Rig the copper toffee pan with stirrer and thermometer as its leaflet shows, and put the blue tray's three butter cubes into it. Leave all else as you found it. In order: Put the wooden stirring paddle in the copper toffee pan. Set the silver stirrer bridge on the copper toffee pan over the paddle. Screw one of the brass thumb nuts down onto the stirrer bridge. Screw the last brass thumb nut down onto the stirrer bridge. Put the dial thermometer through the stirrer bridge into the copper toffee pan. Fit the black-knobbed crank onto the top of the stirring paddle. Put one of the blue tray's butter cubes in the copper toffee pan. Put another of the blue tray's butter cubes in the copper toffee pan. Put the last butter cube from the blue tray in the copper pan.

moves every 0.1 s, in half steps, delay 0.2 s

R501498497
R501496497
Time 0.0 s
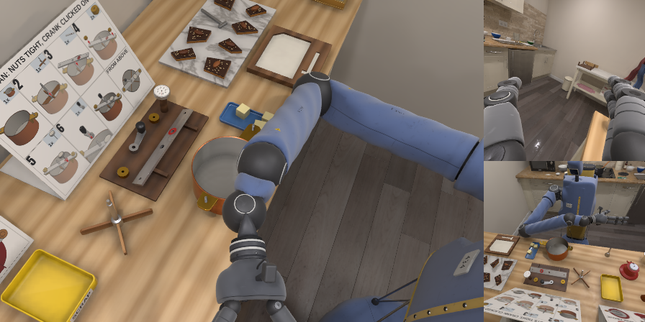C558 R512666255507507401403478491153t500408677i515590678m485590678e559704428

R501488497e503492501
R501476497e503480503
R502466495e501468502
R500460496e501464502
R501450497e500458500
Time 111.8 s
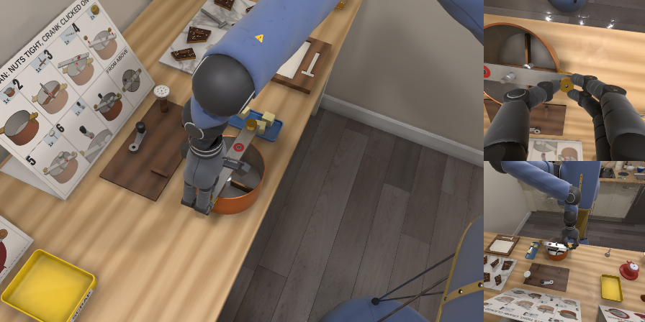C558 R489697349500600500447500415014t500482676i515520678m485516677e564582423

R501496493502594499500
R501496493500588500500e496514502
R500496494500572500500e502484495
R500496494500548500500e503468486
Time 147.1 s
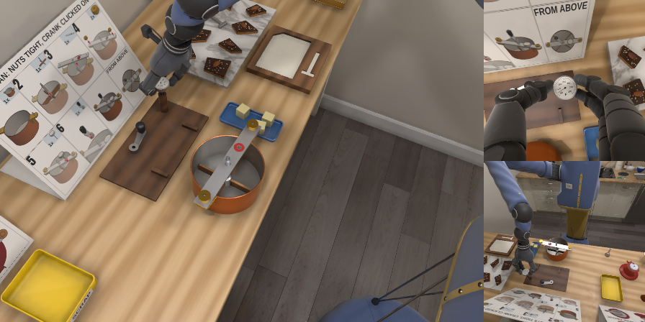C558 R457692427470593522560500580035t500470676i515526678m485529678e581571436

R501472497
R498488496
hold
R501498497
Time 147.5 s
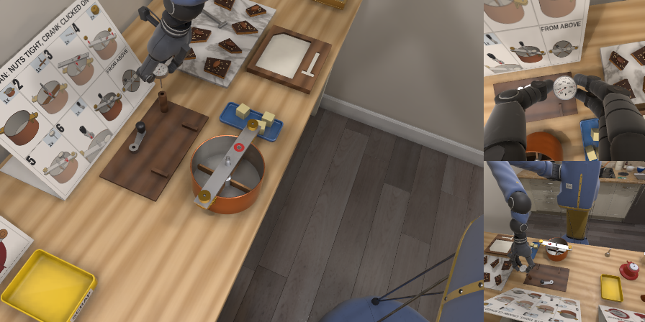C558 R457684427470593522560500580035t500470676i515526678m485529678e583567434

R504494494
R520476481500504500500
R540462466498508501500
R564466445495514504500
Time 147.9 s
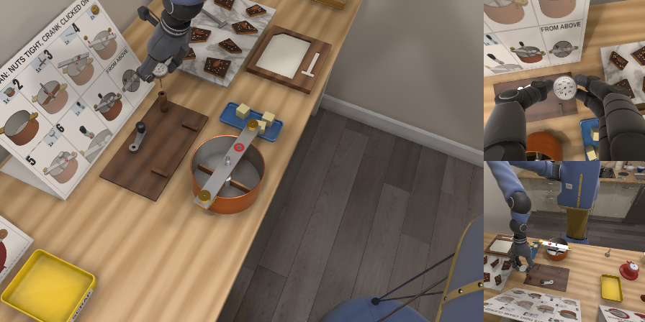C558 R458684427471593522560500580035t500470676i515526678m485529678e584566434

R583480430494522507500e539482520
R595492421492528506500e536484519
R596498418489530505500e528490514
R594500415495532498500e505484491
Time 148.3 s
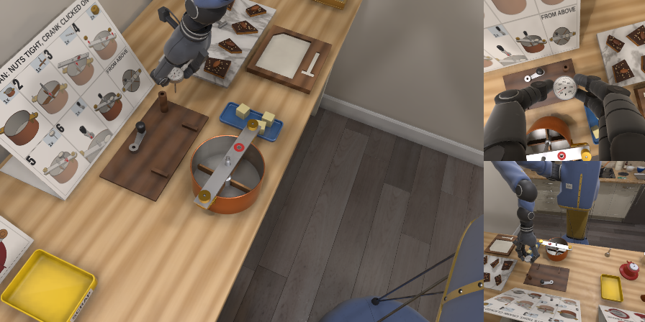C558 R473678414469592523570506571035t500470676i515526678m485529678e593560438

R592498414501534491500e481476465
R588492411505532487500e465466443
R582490418509528485500e459464433
R565500433506522489500e469456431
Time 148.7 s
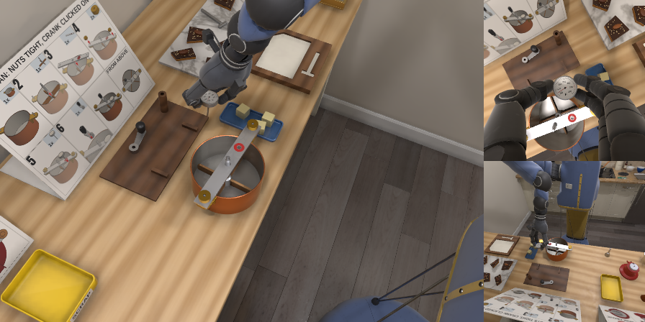C558 R494678396476593528585507551035t500470676i515526678m485529678e591554432

R547510452504514494500e482462447
R529508475e491484473
Re496500495
hold
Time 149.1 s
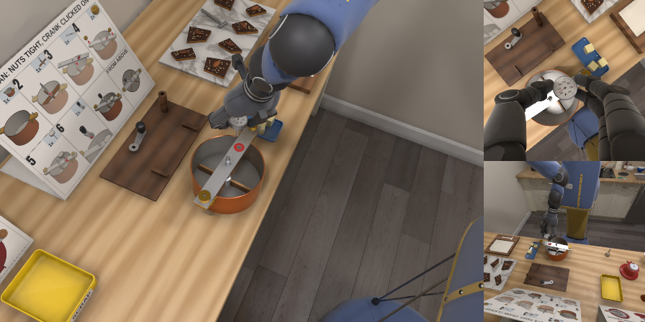C558 R507678384485593534592501539035t500470676i515526678m485529678e588546420

R498498496499500498500
hold
R502496495
hold
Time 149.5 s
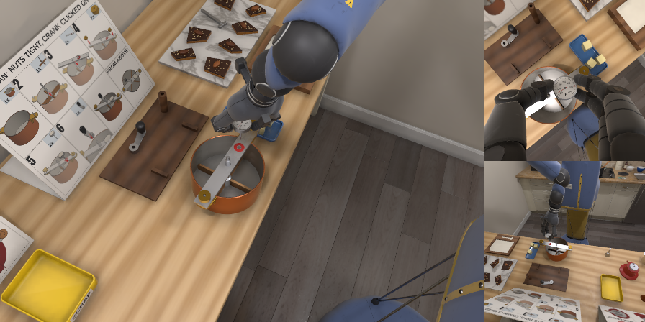C558 R507679384486593534592500539035t500470676i515526678m485529678e587546420

hold
R501512497
R501524497
R502520499
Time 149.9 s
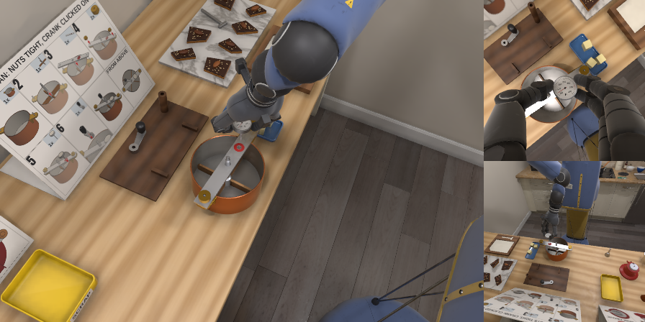C558 R507679384486593534592500539035t500470676i515526678m485529678e587547420

R502510499
R501510497
R500514496
R500514496
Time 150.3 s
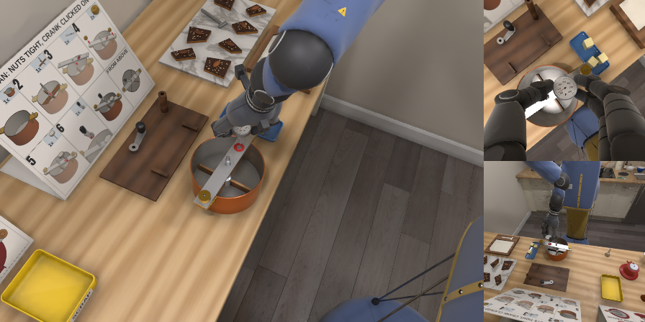C558 R507684384486593534592500539035t500470676i515526678m485529678e585549421

R501514497
R501508497
hold
hold
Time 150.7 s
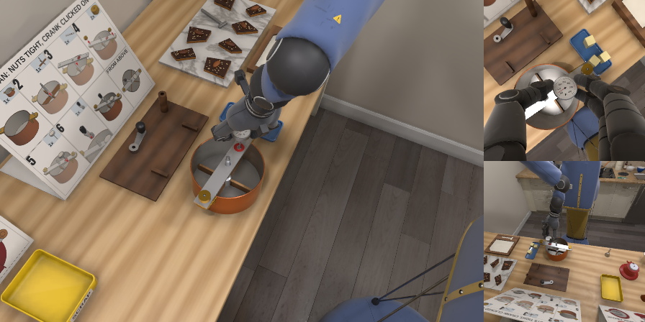C558 R507687384486593534592499539035t500470676i515526678m485529678e583552421

R500512496
R501530497e484520503
R501538497e482524503
R501536497e483526505
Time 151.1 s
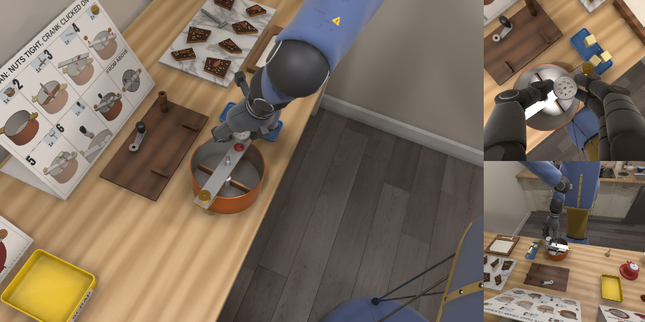C558 R507690384486593534592500539035t500470676i515526678m485529678e581553421

R501528497e485522506
R501518497
R501514497
R501516497
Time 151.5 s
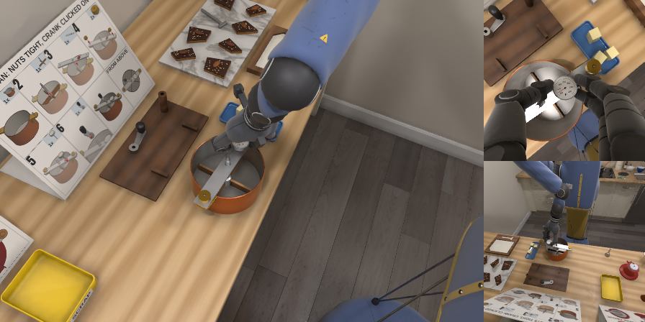C558 R507697384486593534592499539035t500470676i515526678m485529678e578557421

hold
hold
hold
hold
